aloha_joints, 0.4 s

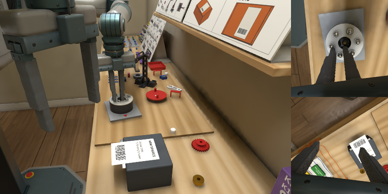R joints 98 73 -81 131 -77 101 -84, 423 -371 246, 0 0 -100, 59 80 0, 97. L joints 84 14 -94 111 82 -87 21, 487 -26 78, 1 0 -100, 97 24 0, 17. Torso joints 692. Camera 522 -689 433, 9 88 -47, 99 -10 0
[1.464, 0.250, -1.639, 1.936, 1.431, -1.518, 0.368, 0.14, 1.709, 1.268, -1.406, 2.290, -1.346, 1.762, -1.459, 0.76, 0.692]

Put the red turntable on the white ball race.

[1.483, 0.252, -1.623, 1.940, 1.457, -1.531, 0.363, 0.14, 1.709, 1.268, -1.406, 2.291, -1.346, 1.762, -1.458, 0.76, 0.692]
